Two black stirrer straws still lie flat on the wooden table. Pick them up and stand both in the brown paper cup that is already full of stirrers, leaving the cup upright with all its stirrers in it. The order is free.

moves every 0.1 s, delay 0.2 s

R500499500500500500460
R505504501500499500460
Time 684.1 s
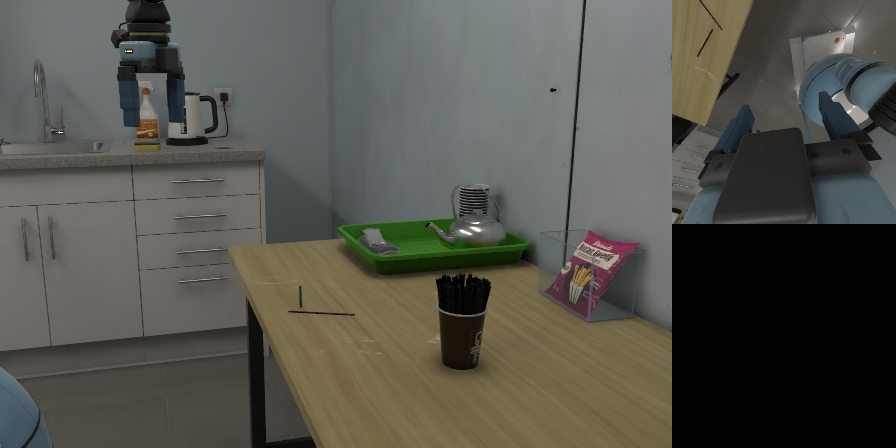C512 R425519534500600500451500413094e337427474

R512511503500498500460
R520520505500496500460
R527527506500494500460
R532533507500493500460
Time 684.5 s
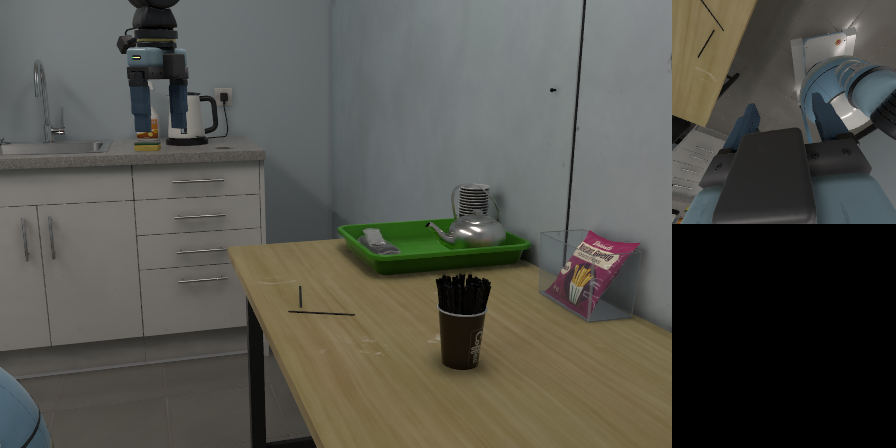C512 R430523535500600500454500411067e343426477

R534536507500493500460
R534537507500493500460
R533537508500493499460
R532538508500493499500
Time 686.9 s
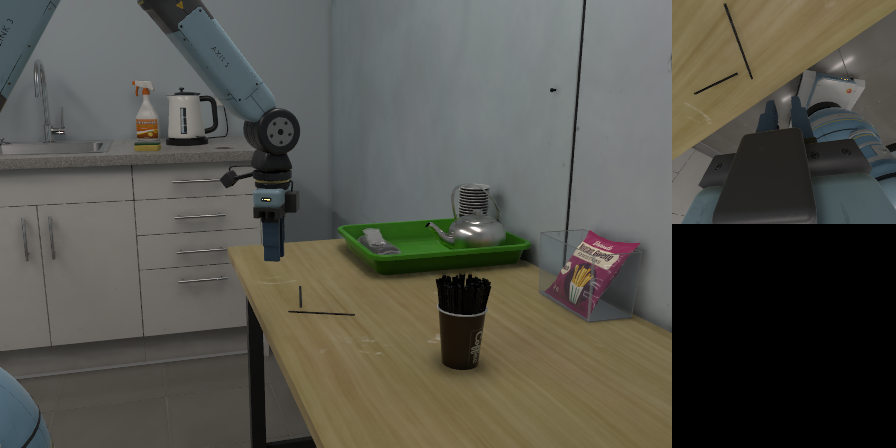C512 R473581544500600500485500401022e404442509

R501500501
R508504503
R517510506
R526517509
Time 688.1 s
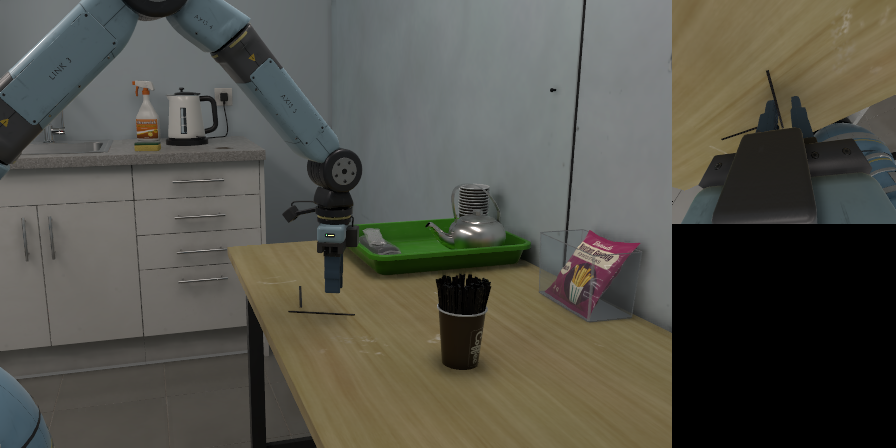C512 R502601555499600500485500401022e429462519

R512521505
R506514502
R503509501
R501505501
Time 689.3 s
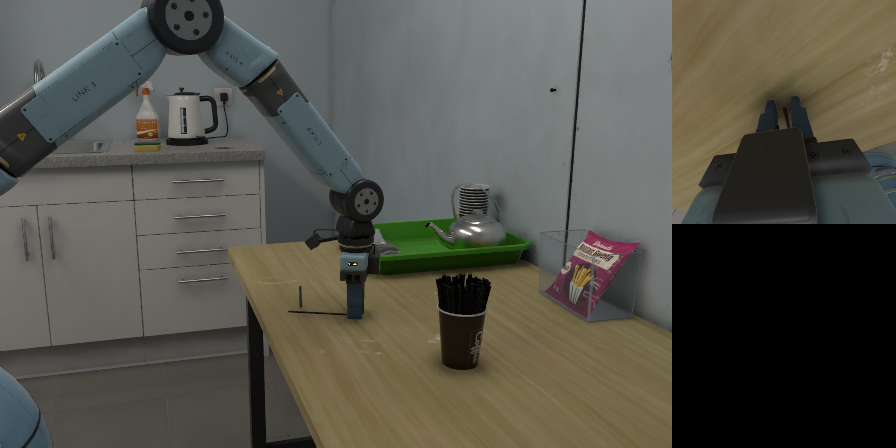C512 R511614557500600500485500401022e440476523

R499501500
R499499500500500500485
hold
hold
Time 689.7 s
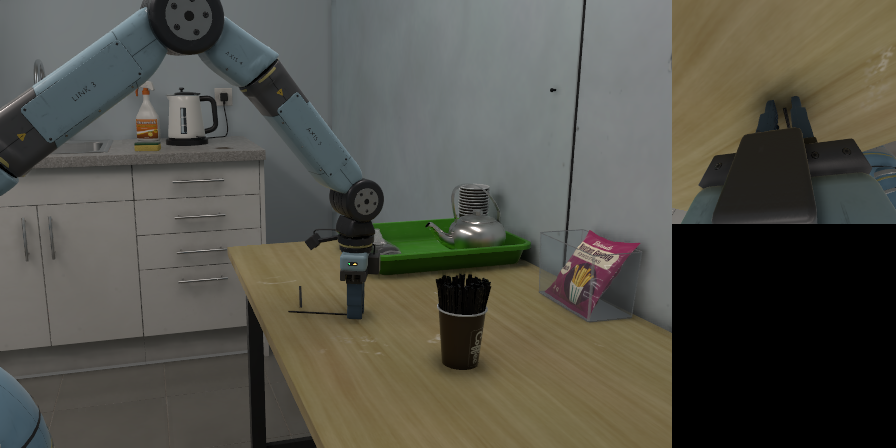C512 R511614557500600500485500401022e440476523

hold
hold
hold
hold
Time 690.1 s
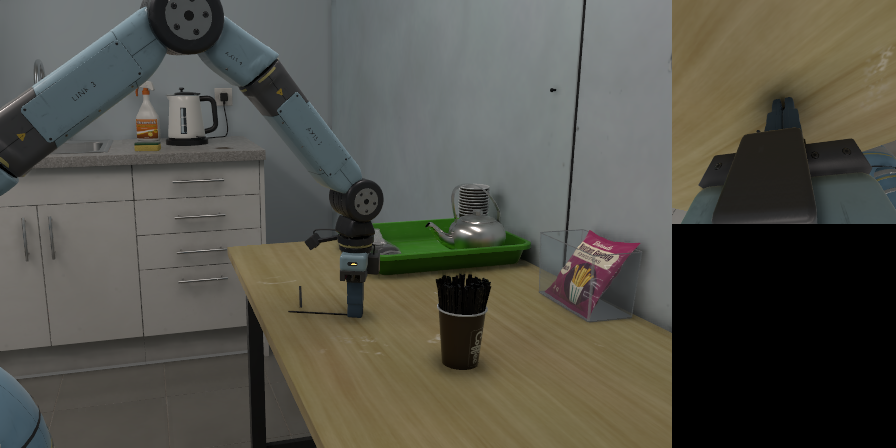C512 R511614557500600500485500401005e440476523

hold
R500490500499500499500
R501479500498501498500
R501469499496503493500
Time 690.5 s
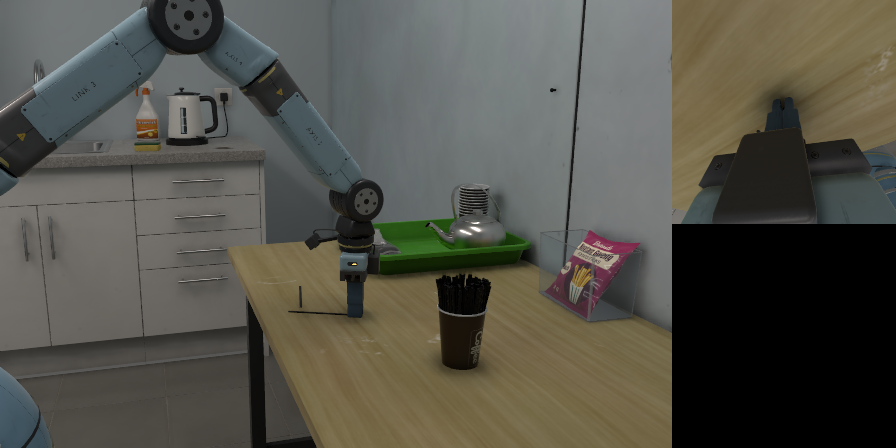C512 R511613557500600499485500401005e440475523

R503464498493506489500
R502458499491507487500
R503456497490508485500
R503454497490508484500
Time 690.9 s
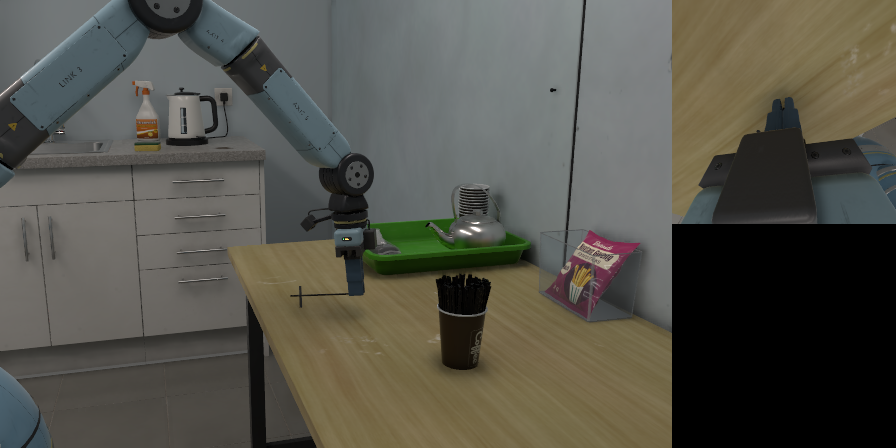C512 R512598557514599490478493403005e427466530

R503454498489508485500
R503453497489508485500
R503453497489508485500
R505453494489508485500
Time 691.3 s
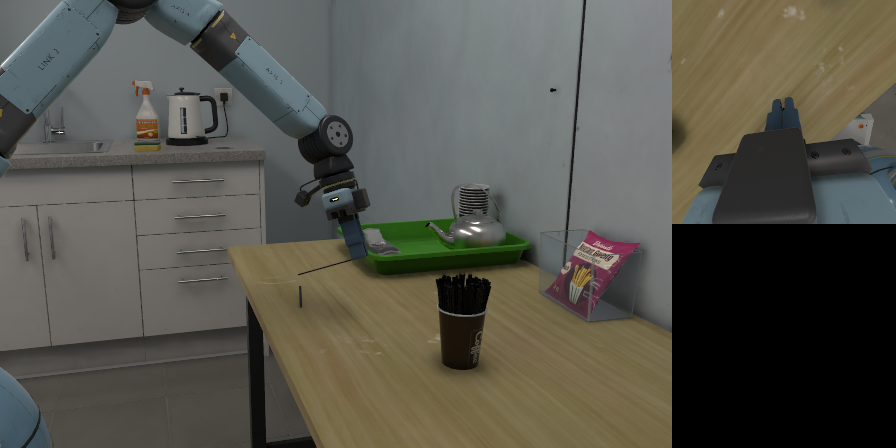C512 R513579555533591473464486408005e410459541

R507454492489508485500
R510456487489507484500
R514459482489507484500
R518463476489508485500
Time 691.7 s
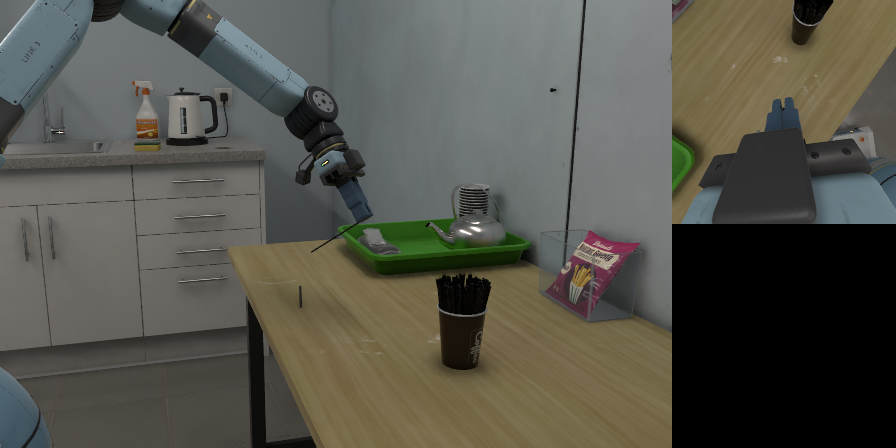C512 R516560552548576456450482415005e397458550

R521468472489508485500
R523474468490508485500
R524479466490508485500
R526483464489508484500
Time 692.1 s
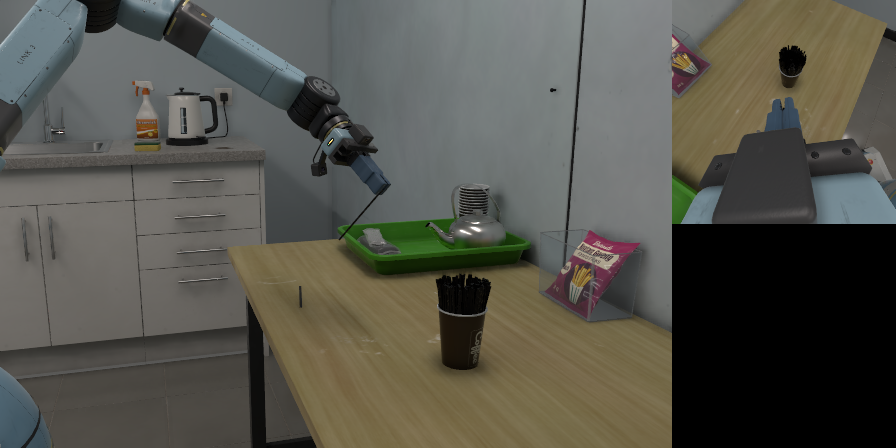C512 R525546540556557440437483424005e394463559

R526486466489507484500
R526489465489507485500
R525492464489508485500
R526494464489508485500
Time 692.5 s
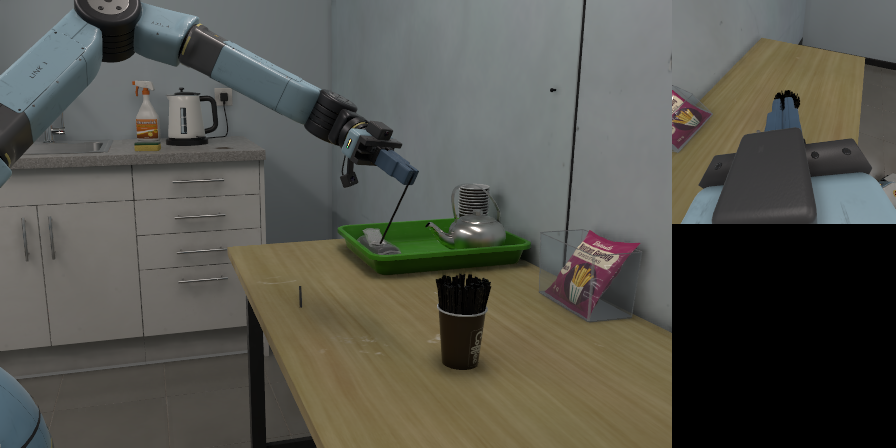C512 R536540525559533426425488435005e399478570

R525496465490507485500
R523497467491507486500
R519497472492506488500
R515498478494504492500
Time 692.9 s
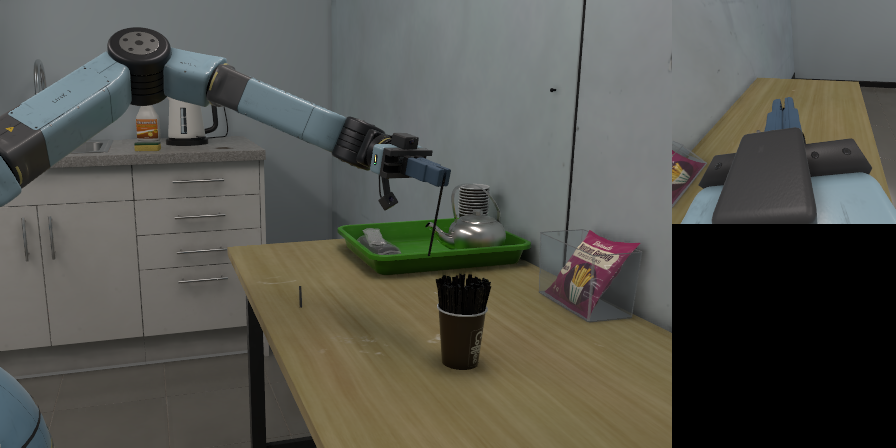C512 R547538510555510417417496445005e411499577

R510499485496502495500
R505499492
hold
hold
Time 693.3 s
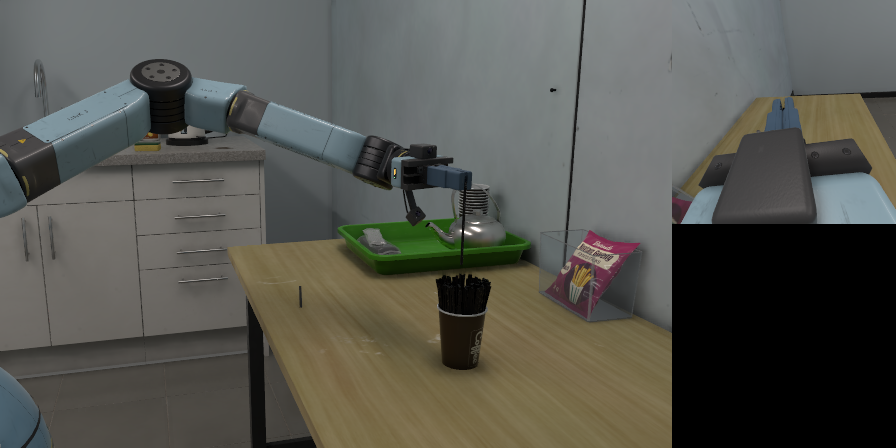C512 R552538503551500414414500449005e417508578

hold
hold
R500508500
R501519500
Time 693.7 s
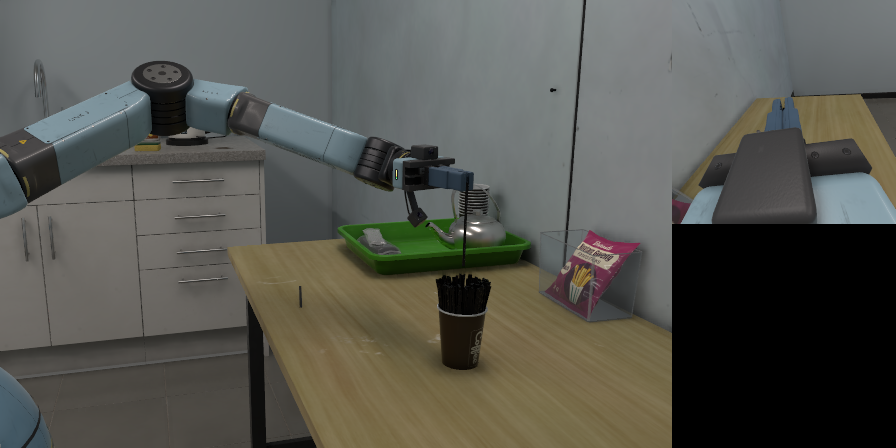C512 R552538503552500414414500448005e417509578

R502529500
R501532500
R500531500
R499528501
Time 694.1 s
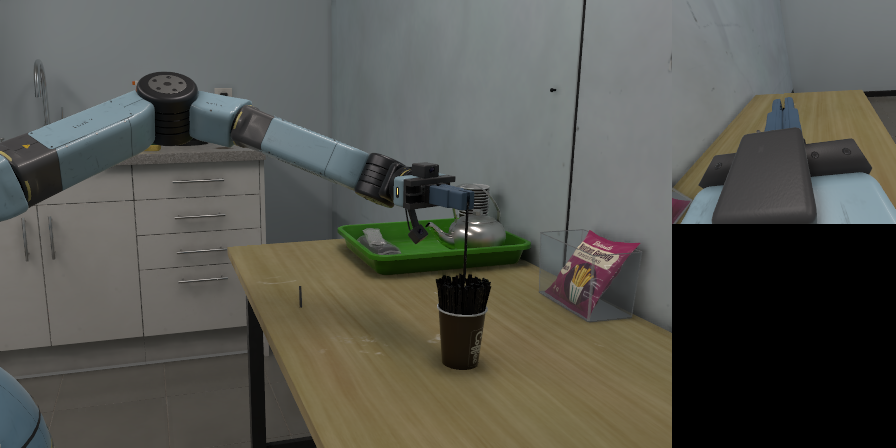C512 R553550503552500414414500448005e420517579

R499526501
R500524500
R500522500
R499520500
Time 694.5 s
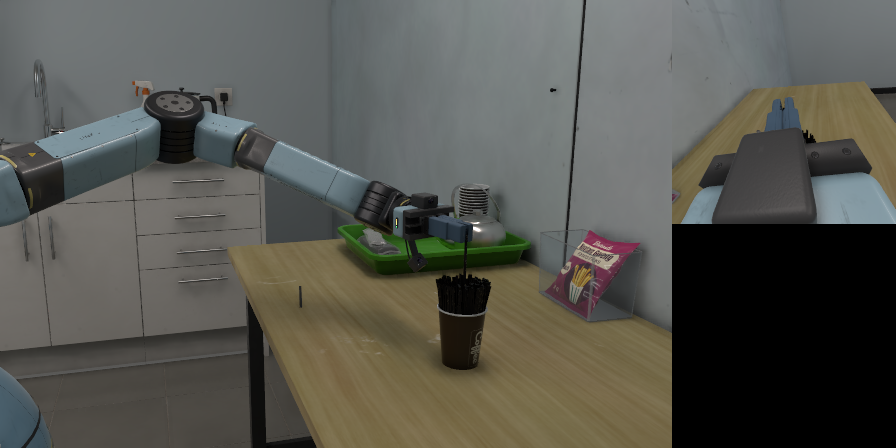C512 R553562503552500414414500448005e421525580

R499519500
R500517500
R500515501
R499513500500500500509
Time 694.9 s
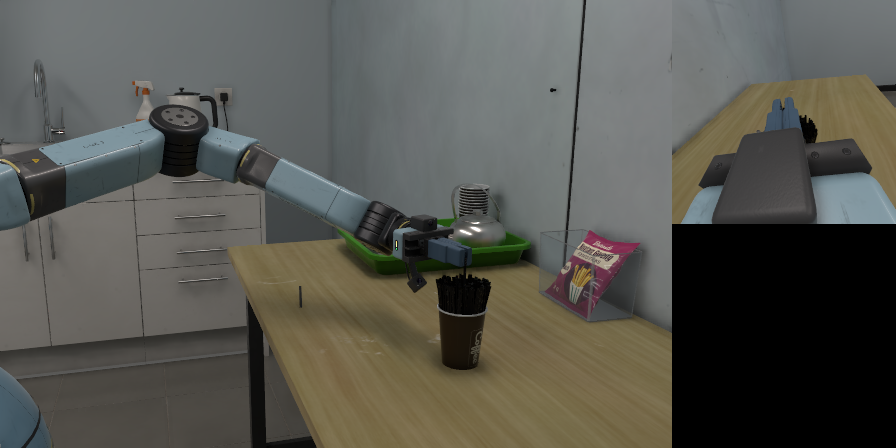C512 R553570503552500414414500448005e422531581

R499507500
hold
hold
hold
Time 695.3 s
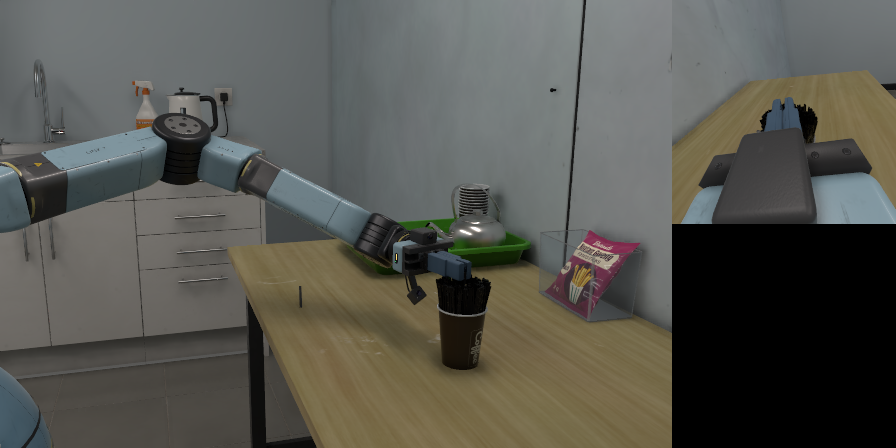C512 R553574503552500414414500448013e423534581

hold
hold
R495491507
R489485514502501500500
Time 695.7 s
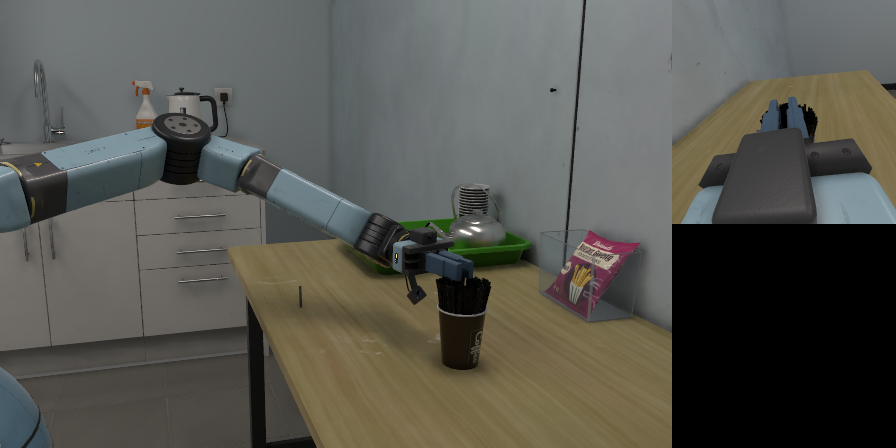C512 R553574503552500414414500448014e423534581

R483486520508502502500
R480492522513503504486
R476497523516504505500
R473504524517505506500
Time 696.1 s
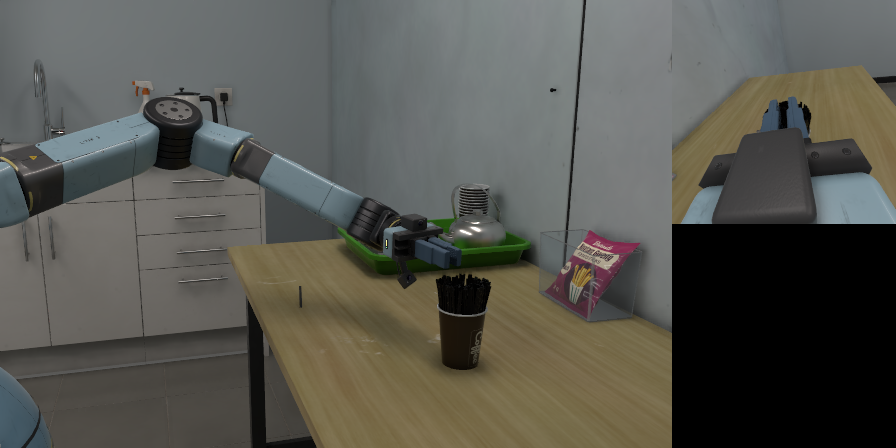C512 R548570509550507414413502450014e419526583

R472506523518505506500
R471507524518504505500
R471507524518504505500
R471507525518505506500
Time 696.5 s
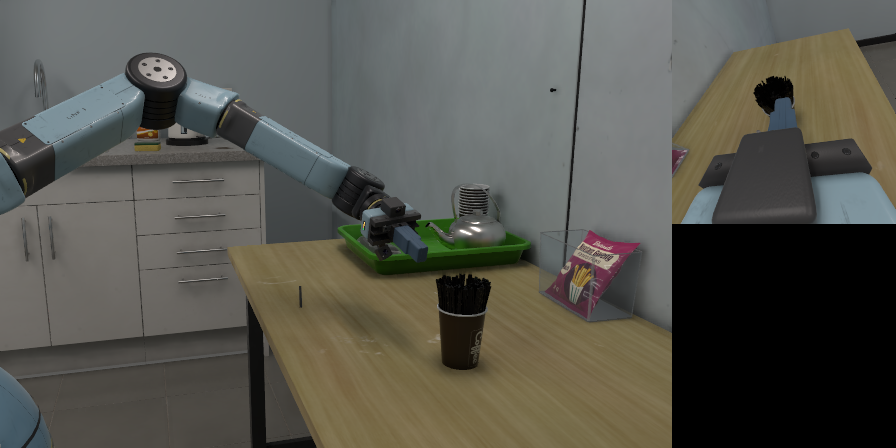C512 R535573521542536417410507457000e411501578

R471506524518505506500
R471507525518505506522
R471507525518505506500
R472507525518505506500
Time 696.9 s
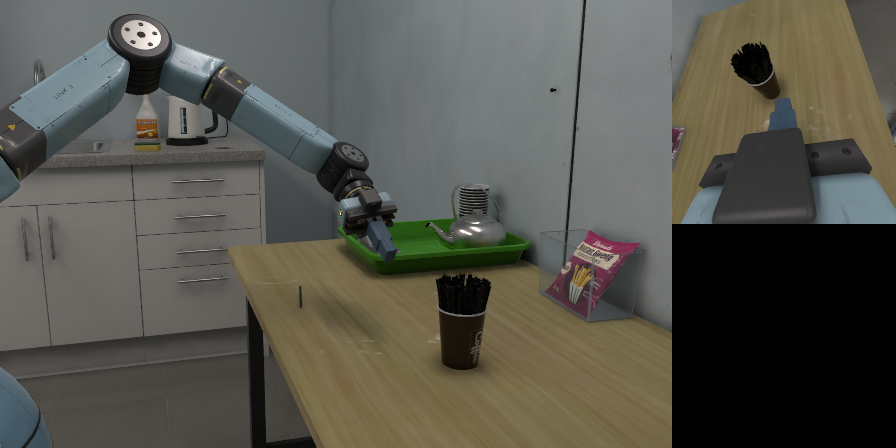C512 R522576531533560427407510466000e407485571

R472507525518505505500
R472508525518505505500
R471510525518504506500
R472511526519504506500
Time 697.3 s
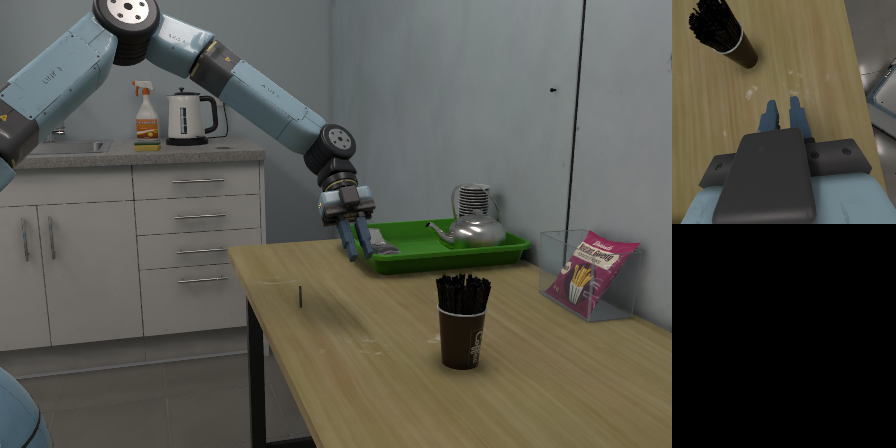C512 R510580542523579443404510475022e404473562

R473512525518505506500
R473513525518505506500
R474516525518505506500
R475517524518504505500
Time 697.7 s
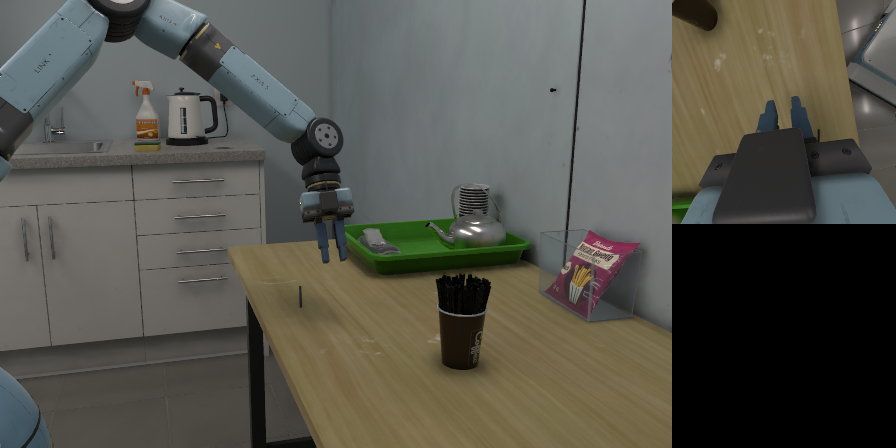C512 R498586553512593465402507484022e404464553

R477520522518504505500
R478520520517504505500
R483518517514504505500
R487515513511503504500
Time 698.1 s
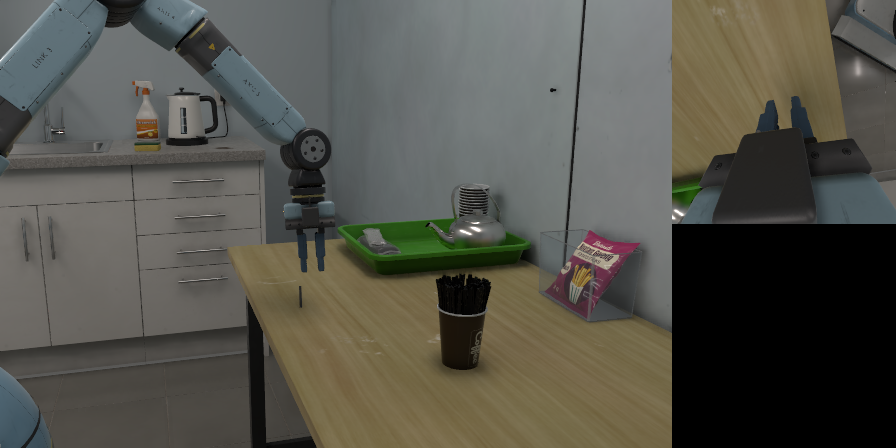C512 R488594563504599489400503491022e408460544

R491513508507502502500
R493510505
R495506504
R497503502
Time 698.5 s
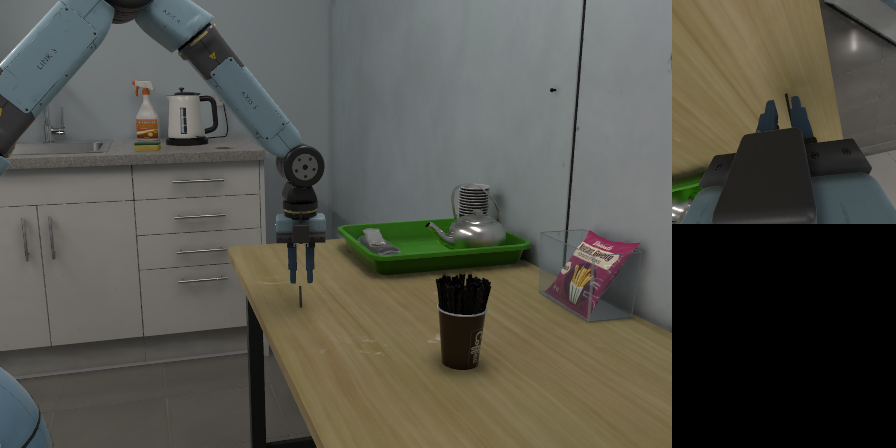C512 R483600567500600500400500494022e411460541

R499501501
hold
hold
hold
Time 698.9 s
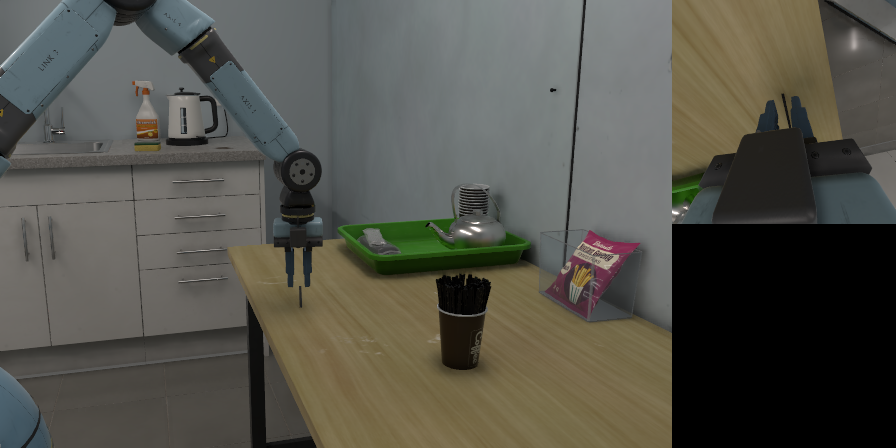C512 R483601568500600500400500494022e411461542

R500509500
R501519500
R501523500500501500500
R500520500
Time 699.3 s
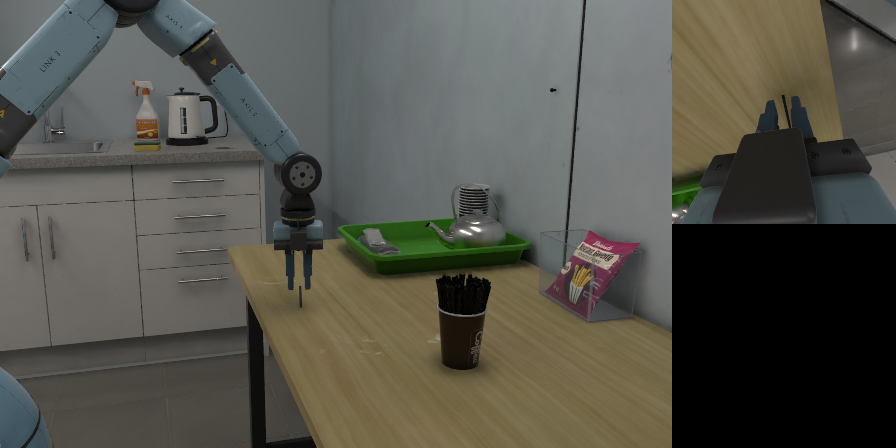C512 R483606568500600500400500494022e414463543

R499515501
R500509500
R500505500
R500502500
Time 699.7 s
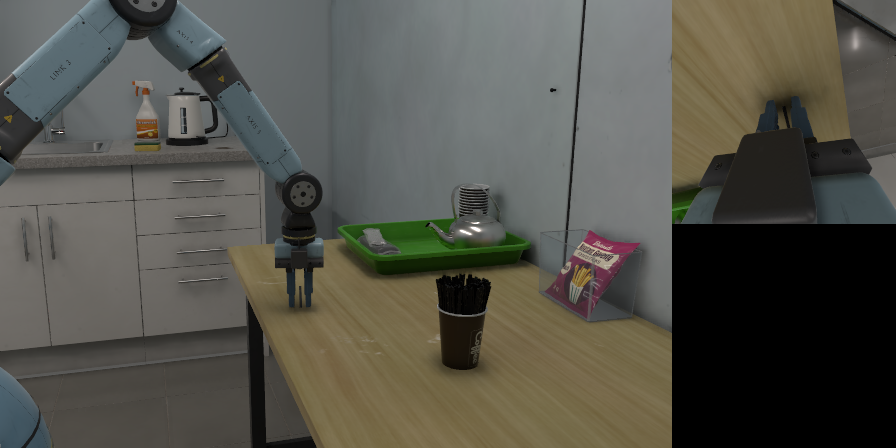C512 R483612568500600500400500495022e417467545

hold
R500499500
R500499500500500500485
hold
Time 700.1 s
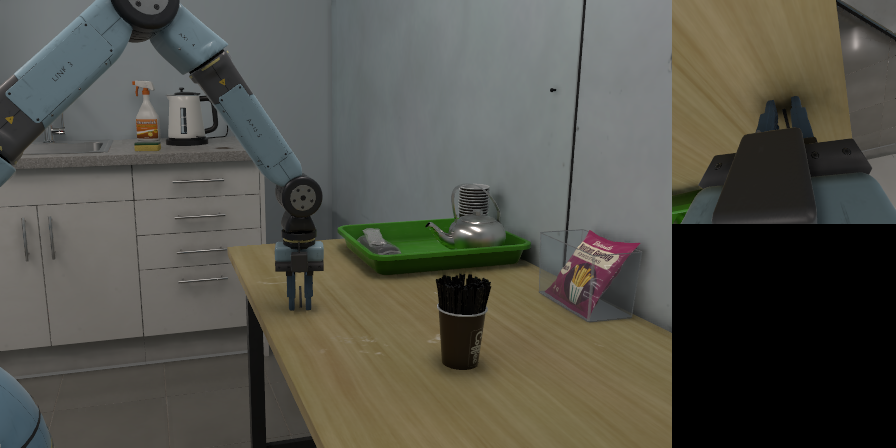C512 R483614568500600500400500495022e417468545

hold
hold
hold
hold
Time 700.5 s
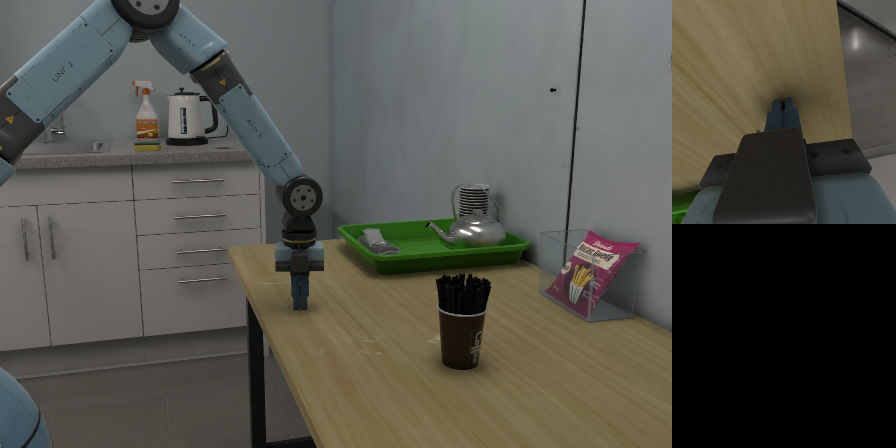C512 R483614568500600500400500495005e417468545

hold
hold
R499490500499500500500
R500479499497499499500
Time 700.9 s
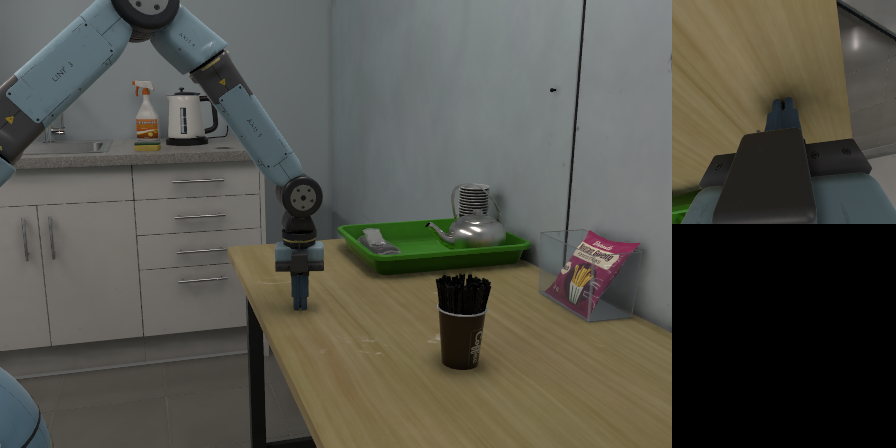C512 R483614568500600500400500495005e417468545

R500466498493498498500
R500458498488497497500
R501450497485496495500
R501446496483496495500
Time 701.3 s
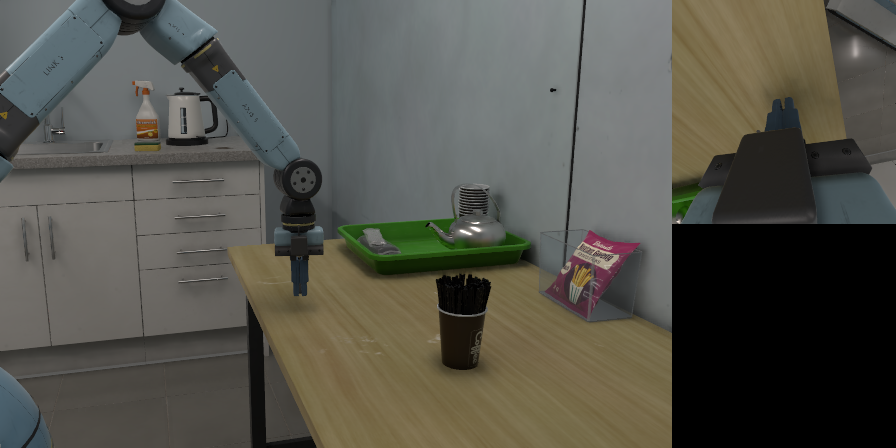C512 R483604567502600493400501493005e412464547

R501444496482496495500
R502443496482496495500
R504443494482496494500
R506444492482495494500
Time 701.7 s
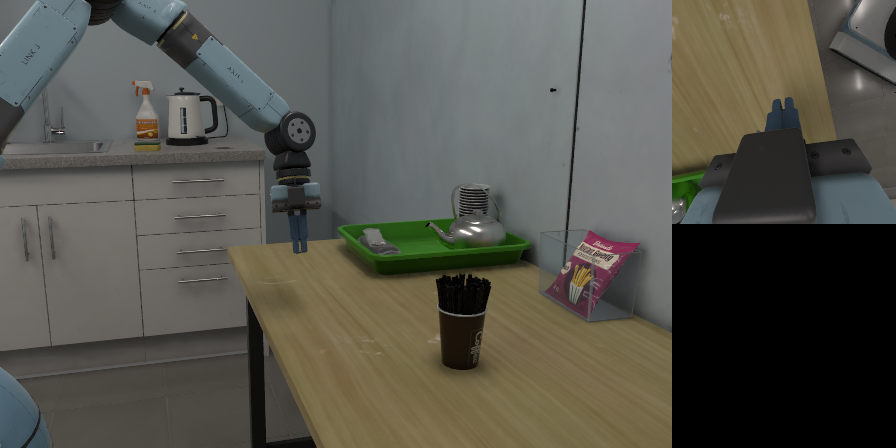C512 R484578565511594467401507485005e392458553

R513446487482495495500
R520450480482496495500
R528458473482496495500
R533464469482496495500
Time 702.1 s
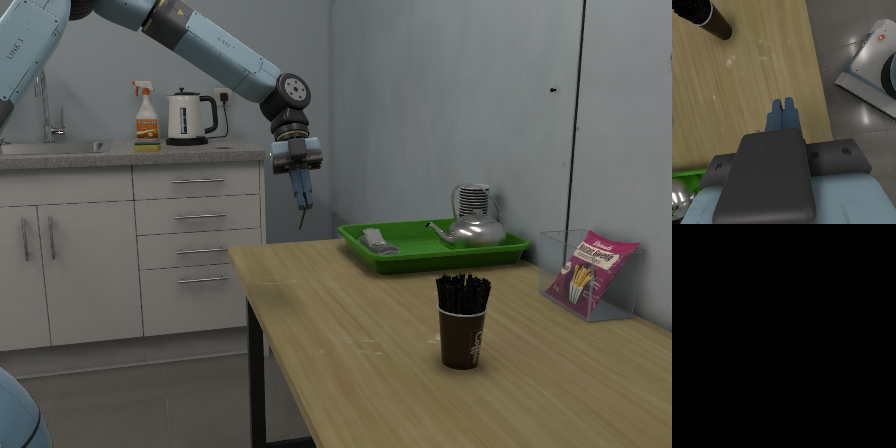C512 R490555559522581446403510476005e385457555

R538472465482496494500
R539479464482495494500
R541485463482495495500
R542489462482495495500
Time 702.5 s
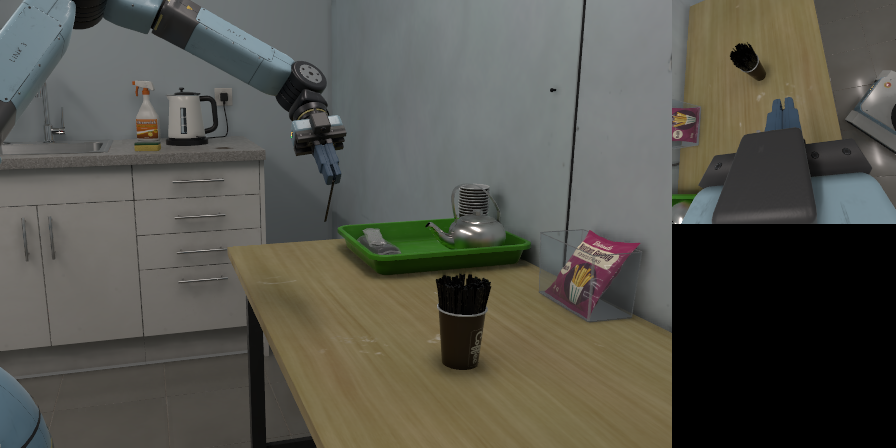C512 R503544547530565431405510469005e387460558

R542493462482495495500
R542494463482495494500
R543496462482496494500
R542497463482495494500
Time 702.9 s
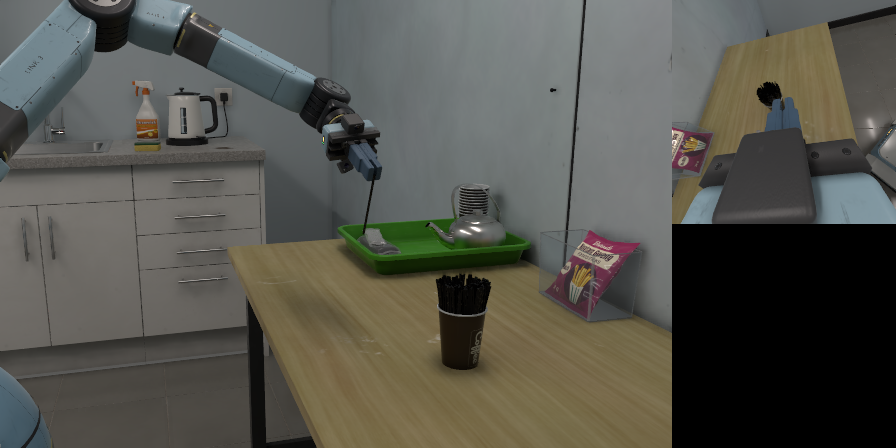C512 R521540531539543419409508460005e395469564

R542498463482495495500
R541498465483495495500
R538499467485496495500
R532498472487496496500
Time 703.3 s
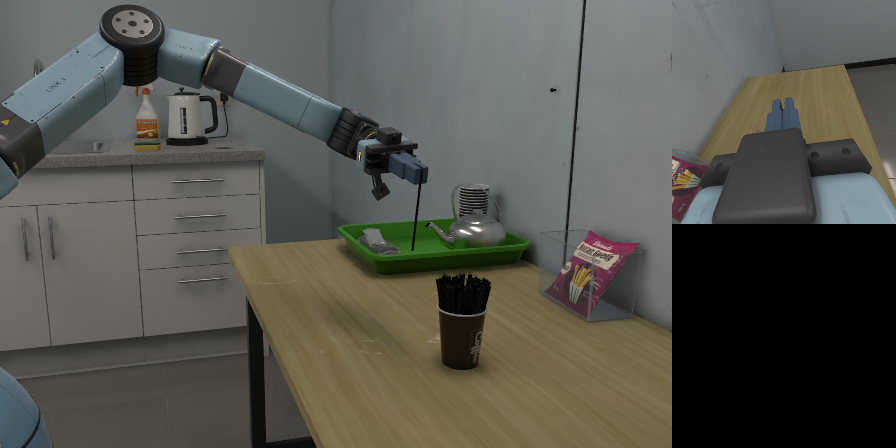C512 R541538514547515413412503452005e409489572

R524499479491497497500
R515500486495498498500
R508499493
R502499498499500500500
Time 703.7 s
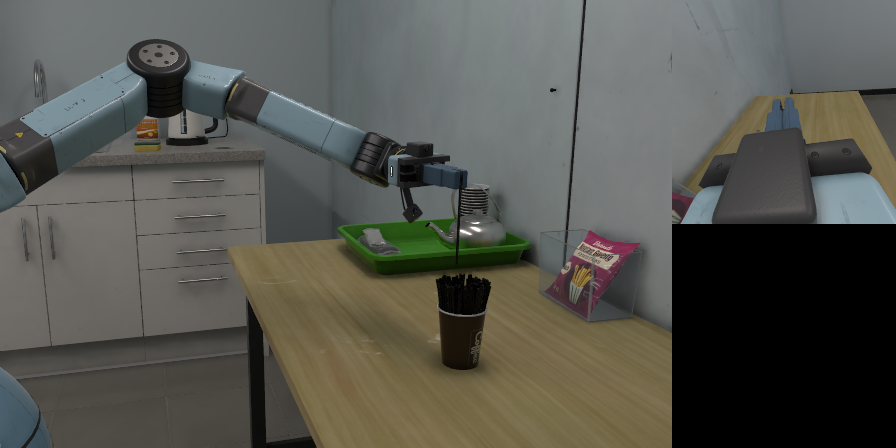C512 R552538504551501414414500449005e418501573

hold
hold
hold
hold
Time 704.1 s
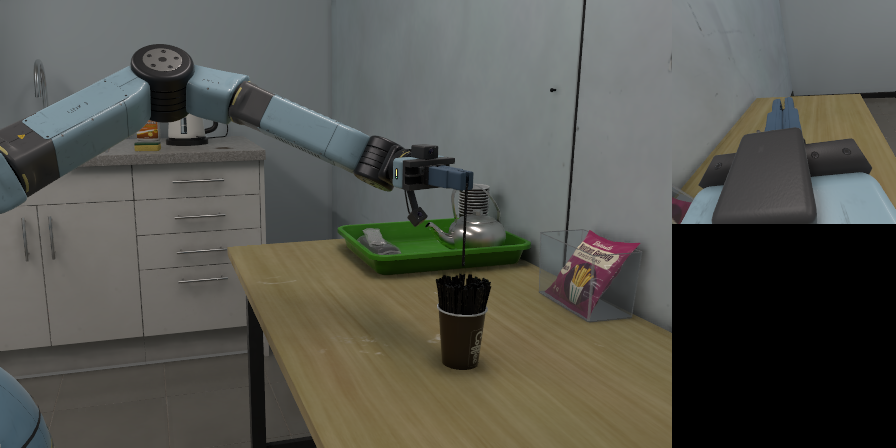C512 R552538504551500414414500449005e419502573

R500509499
R500520499
R500528500
R500531500
R500532500
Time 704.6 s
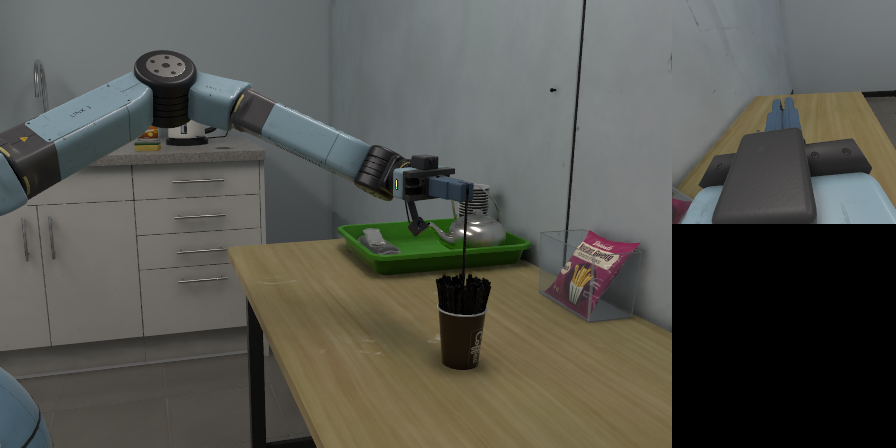C512 R552546504551500414414500449005e420507575

R500530500
R499526501
R500523501e504514502
R499521501e504512501
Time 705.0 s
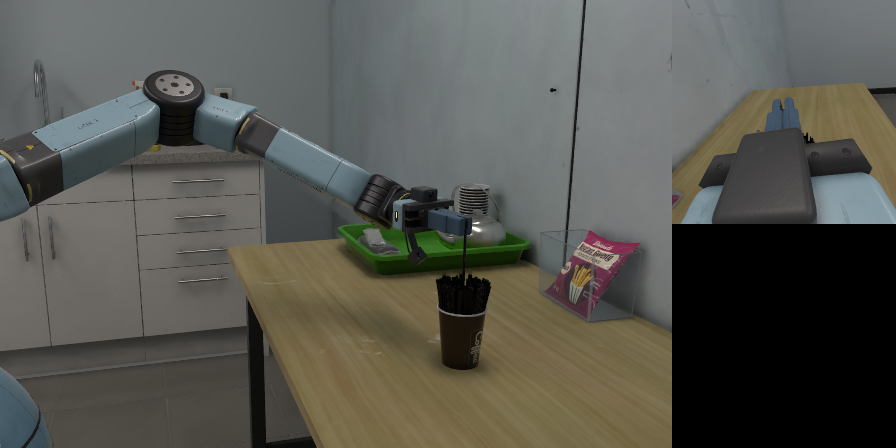C512 R553559504551500414414500449005e423516577

R499520500
R499519500
R500518500
R500515500
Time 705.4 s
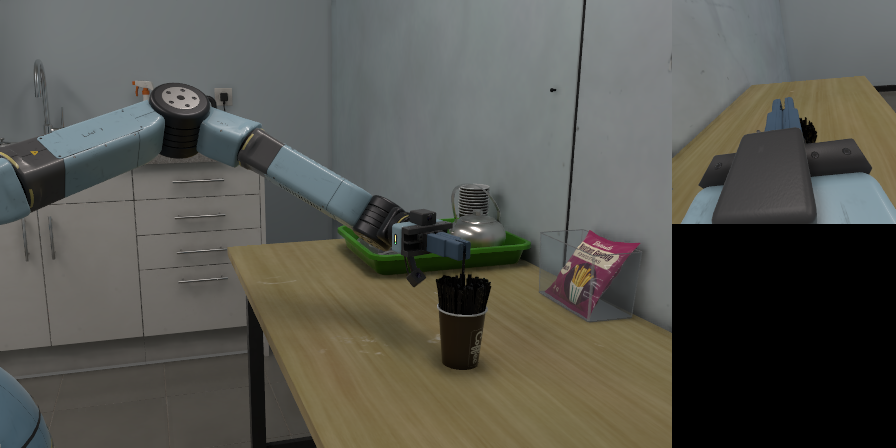C512 R552568504551500414414500449005e424521577

R500512500500500500509
R499507500
hold
hold
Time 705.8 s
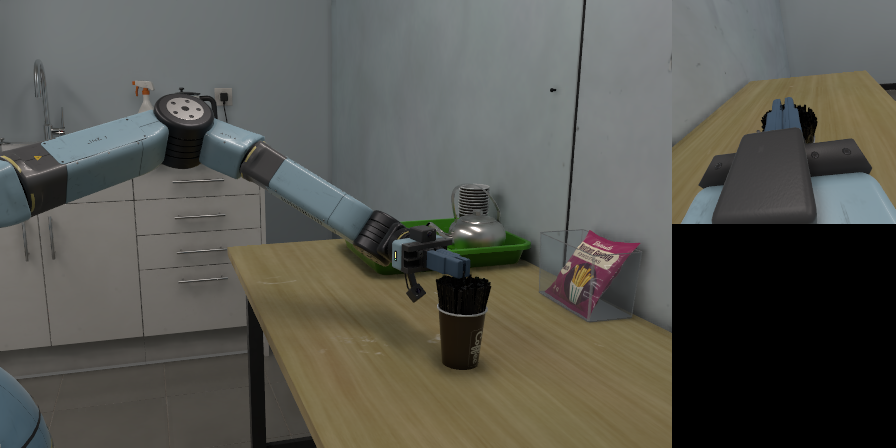C512 R553574504551500414414500449006e425525578

hold
hold
hold
hold
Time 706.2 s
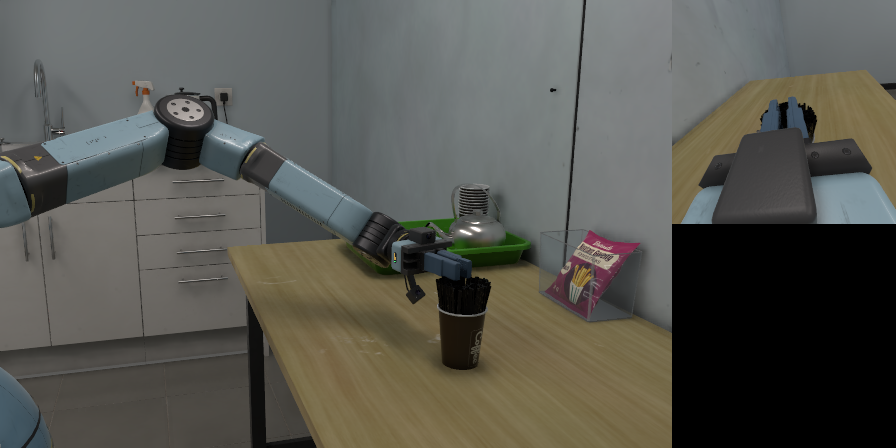C512 R552574504551500414414500449014e425525578

hold
R495491508
R490482516500500500540
R485472525500500500540
